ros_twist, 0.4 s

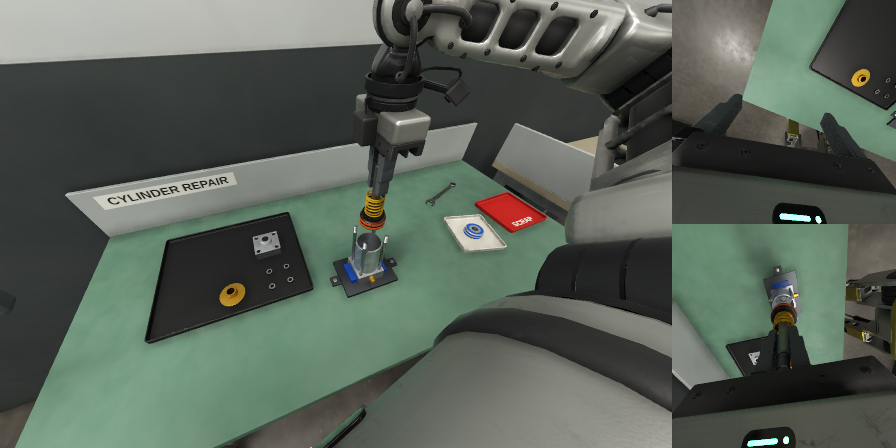R 331 -271 263, 0 0 -100, -98 22 0, 15. L 395 257 253, 0 0 -100, 0 -100 0, 110. Base. Head -33 45. Camera 108 -45 478, 59 -39 -71, -54 -84 0

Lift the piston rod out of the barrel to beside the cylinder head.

right_twist: {linear: {x: 0.093, y: 0.080, z: 0.005}, angular: {x: 0.00, y: 0.00, z: 0.00}}
right_gripper: {position: 0.000}
left_twist: {linear: {x: 0.000, y: 0.000, z: 0.000}, angular: {x: 0.00, y: 0.00, z: 0.00}}
left_gripper: {position: 0.110}
cmd_vel: {linear: {x: 0.000, y: 0.000}, angular: {z: 0.000}}
head: {pan: 0.00, tilt: 0.00}
